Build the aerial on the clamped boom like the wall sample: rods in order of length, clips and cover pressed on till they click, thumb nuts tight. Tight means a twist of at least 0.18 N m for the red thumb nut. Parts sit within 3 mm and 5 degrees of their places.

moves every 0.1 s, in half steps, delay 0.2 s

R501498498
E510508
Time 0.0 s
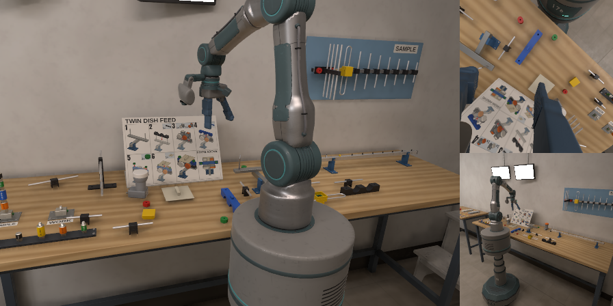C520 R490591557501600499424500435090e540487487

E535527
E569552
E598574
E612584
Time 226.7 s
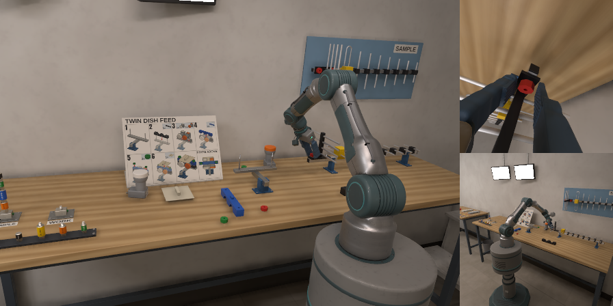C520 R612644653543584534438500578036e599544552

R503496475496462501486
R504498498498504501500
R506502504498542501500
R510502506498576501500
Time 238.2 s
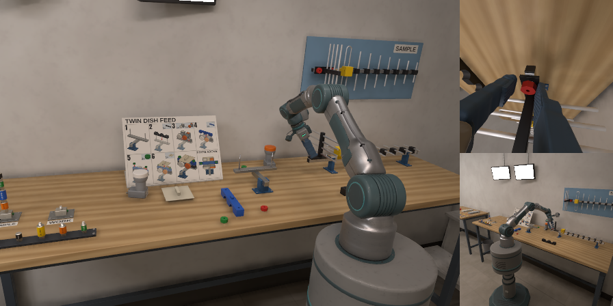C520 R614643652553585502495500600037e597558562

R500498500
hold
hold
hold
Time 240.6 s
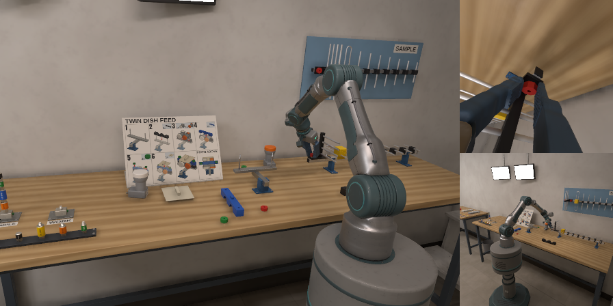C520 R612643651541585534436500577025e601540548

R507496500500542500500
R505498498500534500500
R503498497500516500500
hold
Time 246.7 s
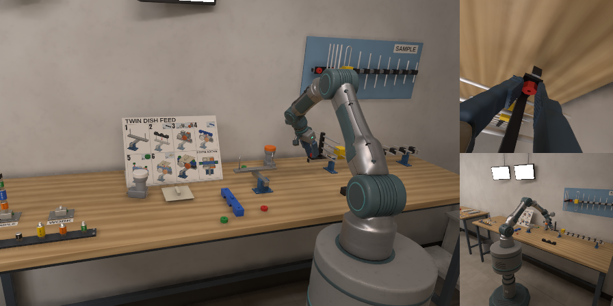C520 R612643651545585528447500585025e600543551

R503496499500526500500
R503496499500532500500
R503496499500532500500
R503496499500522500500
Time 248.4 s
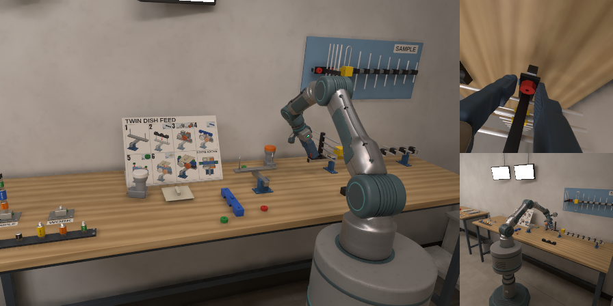C520 R613643652551585516469501595036e598550557

R502496494500500500480
hold
hold
hold
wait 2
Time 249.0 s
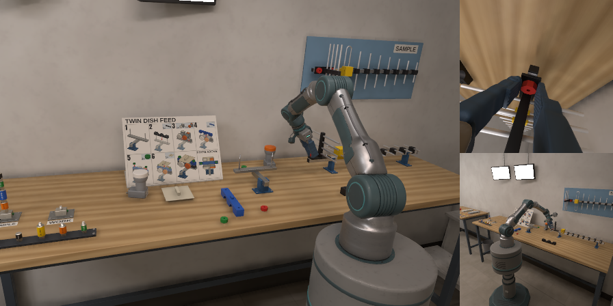C520 R613643652551585515470501595025e598550556

R498496499501504498500
R501496498501516498500
R503496499500530500500
R503498497500538500500
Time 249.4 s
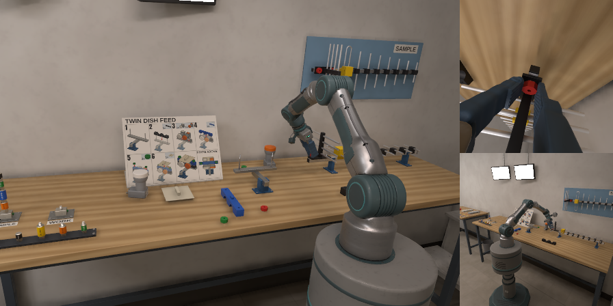C520 R613643652551585516470500595025e598550556

R505498497500538500500
R502498498500526500500
hold
hold
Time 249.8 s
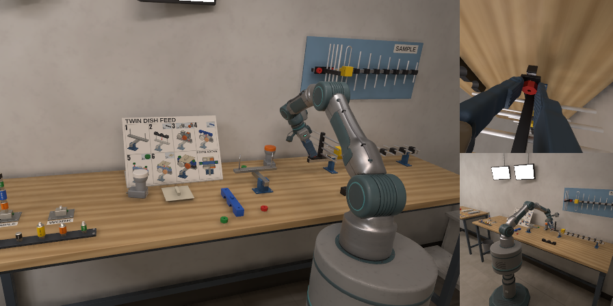C520 R614643652553585504492500600025e598556561

R500498498500504500511
hold
hold
hold
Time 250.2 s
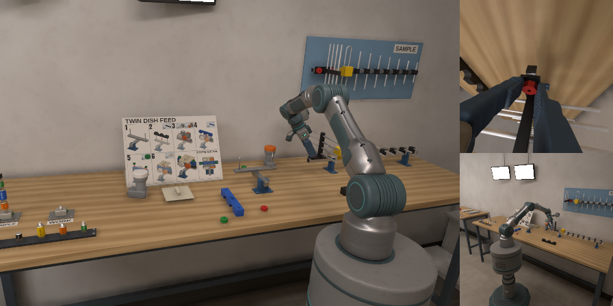C520 R614643652553585502496501600025e598558562

hold
hold
hold
R500498500
R500496502
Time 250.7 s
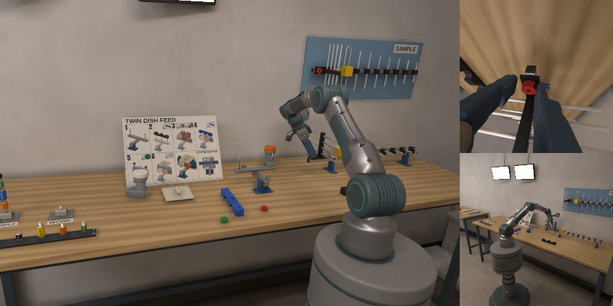C520 R614643652553585501497501600036e597558562

hold
hold
hold
hold
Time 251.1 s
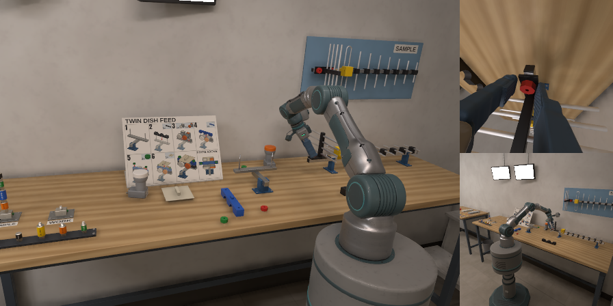C520 R614643653553585501497501600036e597559563

R500474496
R496454492502498500504
R473450467502486500500
R449460437500474498500
R432470417500462498500
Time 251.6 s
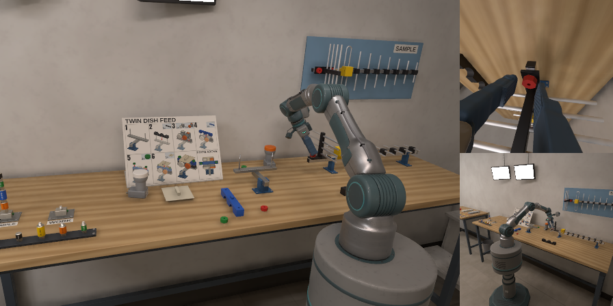C520 R614639652553585502497500600036e598556561

R425480412500454498500
R425486412498446500500
R425492412498442499500
R427494415500440500500
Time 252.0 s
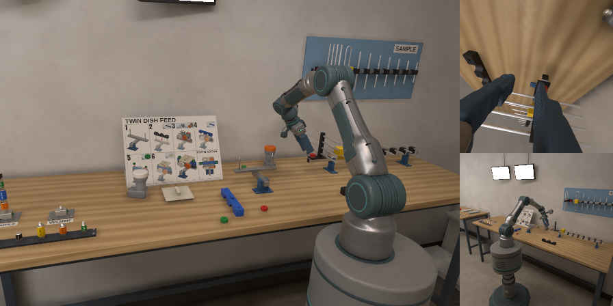C520 R600632637552584517470500595040e593538544

R428496419500440500500
R430496421497440500500
R431498422497440500500
R431498422498438501500
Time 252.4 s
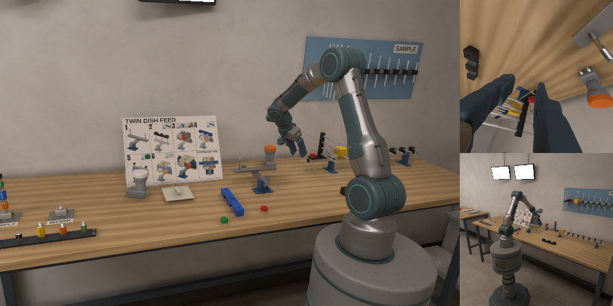C520 R584631619540583539431500572040e593524523

R430500422498438501500
R430502421498440501500
R427504420498440501500
R425504415500440500500
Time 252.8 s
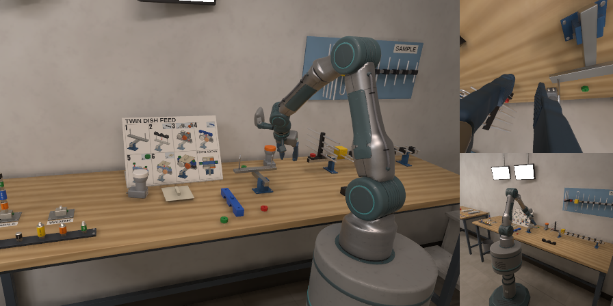C520 R569631602519583552405501533040e596517507

R421506409500440502500
R419510407498442502500
R421512409498448502500
R432516420498460502500
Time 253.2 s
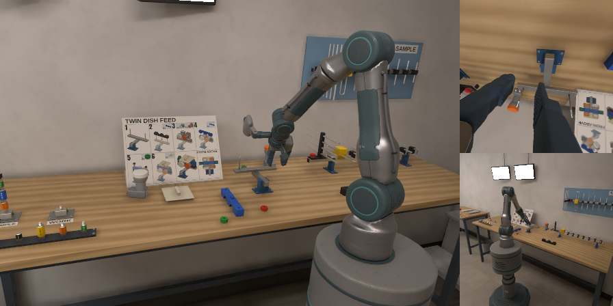C520 R552633583494583556401502487040e600513495

R445518434497472501500
R462516455499482502500
R476516471499488502500
R489510486
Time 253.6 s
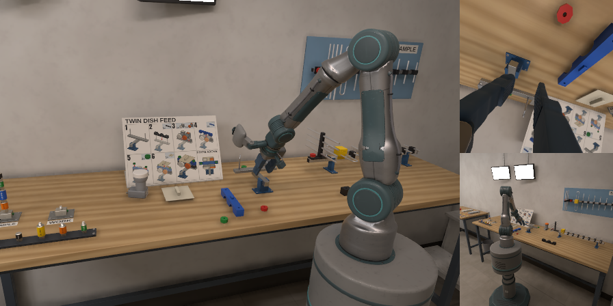C520 R537636566477583551410502457040e600512491

R497502496
hold
hold
hold
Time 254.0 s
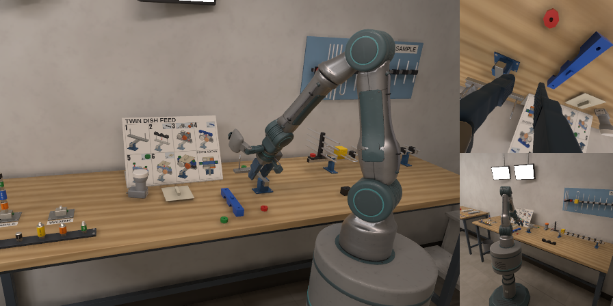C520 R534638562474583549412501452040e599513491

hold
R504498502
hold
hold
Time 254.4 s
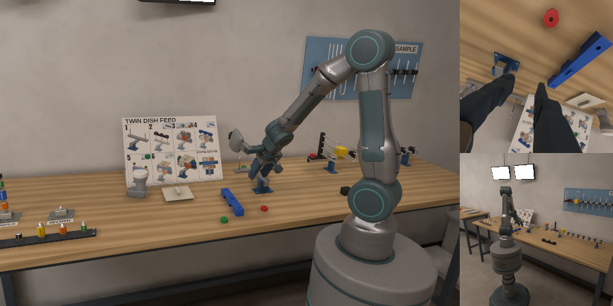C520 R534638562474583549412501453040e599513491

hold
B499498500
B495491500
B490481500
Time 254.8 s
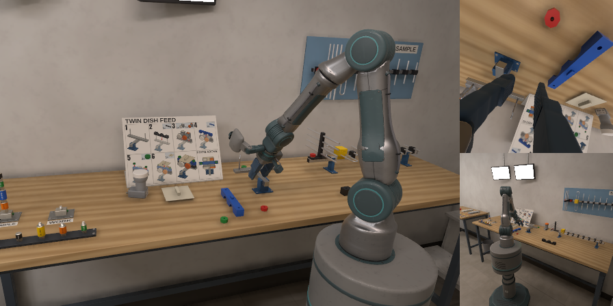C520 R534638562474583549412501453040e599513491

R506496501500500500500 B485471499
B481462499
B477455499
B474449499
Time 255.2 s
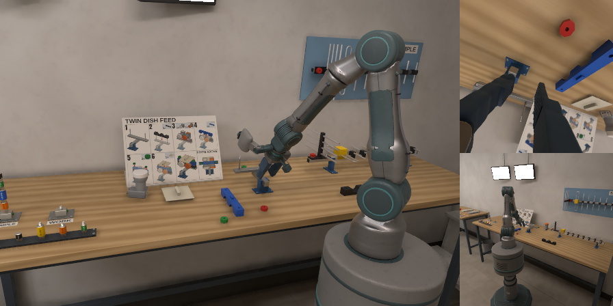C520 R544638566475583550412501453040e607513494

B472444499
R503498499 B471442499
B470441498
B470442498
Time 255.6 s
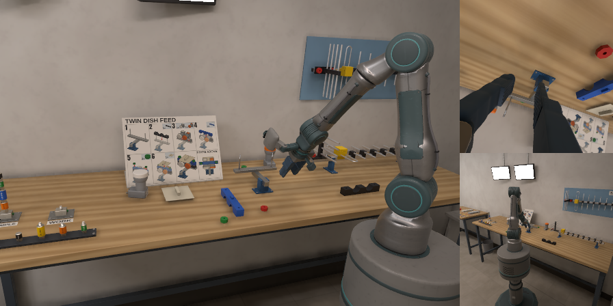C520 R569638573475583550412501453040e630513501

B472445499
B475450499
B478456499
B481463499
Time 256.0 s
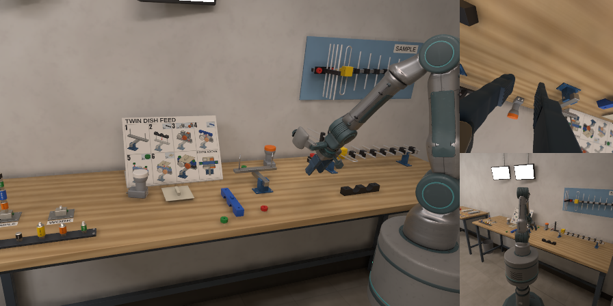C520 R596638582475583549412501453040e657513509

B486472499
B491482500
B496492500
hold
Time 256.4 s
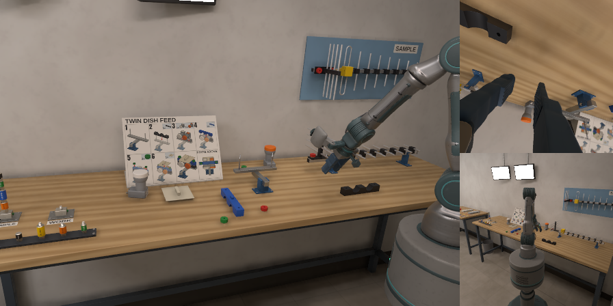C520 R612638587475583549411501454040e675513515

hold
hold
hold
R488482487500494500500
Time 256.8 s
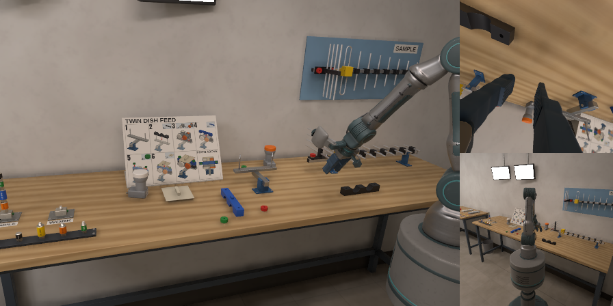C520 R613639587475583550411501454040e677513515

R470468476500488500500
R448454461500480500500
R432450450500470500500
R417452440502458501500
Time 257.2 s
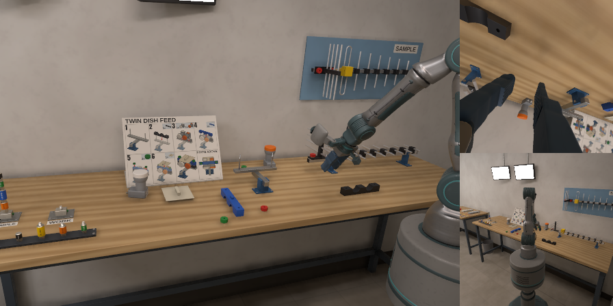C520 R608634584472583548414501448040e679512513

R411458435500450503500
R413470436499448502500
R420482439499450501500
R424492441500452503500
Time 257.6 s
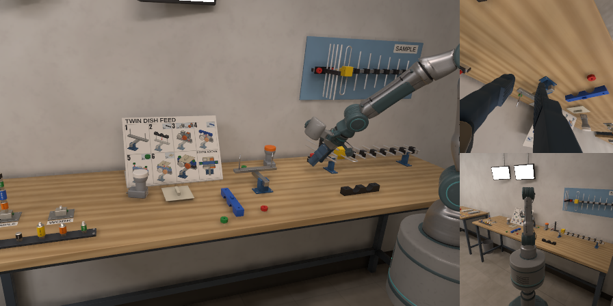C520 R590624571458583537435501424040e681512509

R424500440499452503500
R424508441500452500500
R423520438500450500500
R421534436499448503500
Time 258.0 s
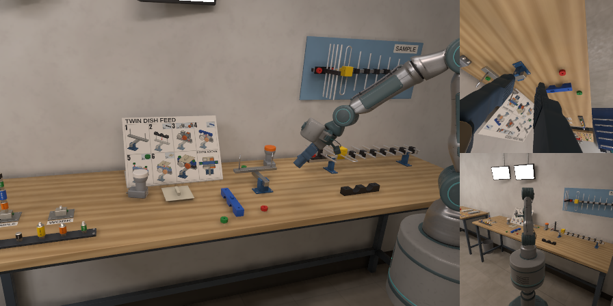C520 R573624559447583520465501406040e676512511

R423552439499446502500
R429570443498448502500
R444578456498458502500
R464576470498468502500
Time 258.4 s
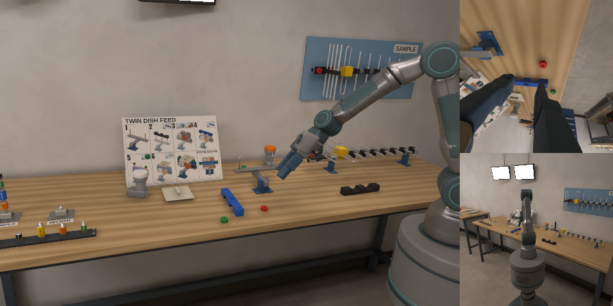C520 R556633546444583499504501400040e661517516

R482562481500478502500
R494546491500488500500
R499526496500494500500
R502510499
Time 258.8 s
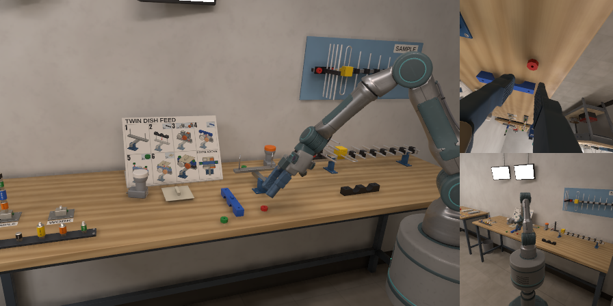C520 R548648540445582486525501403040e645525522

hold
hold
hold
hold
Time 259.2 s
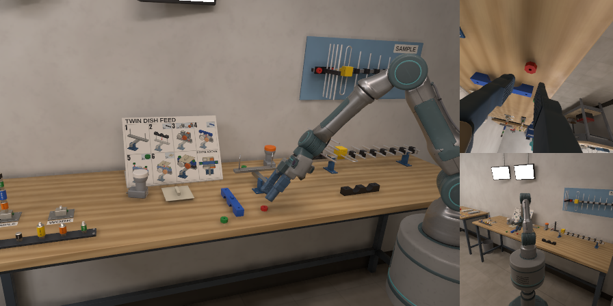C520 R548650539445582485526500404040e642527523

R497518503
R494536507498500501500
R494542507
R499534502
R502526499
